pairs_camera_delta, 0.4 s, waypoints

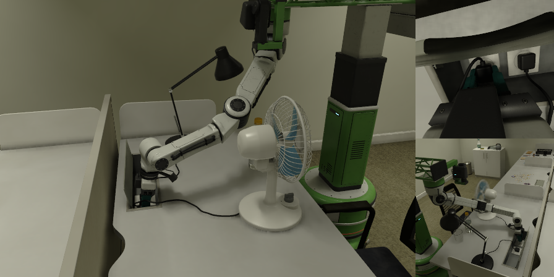R -232 245 1281, -17 91 38, -19 -41 89, 35. Camera 1473, -2 -91 -42

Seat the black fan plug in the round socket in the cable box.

position x=-1 y=+1 z=+0 rotation rx=-0.1 ry=-0.2 rz=-0.2 grip=-35
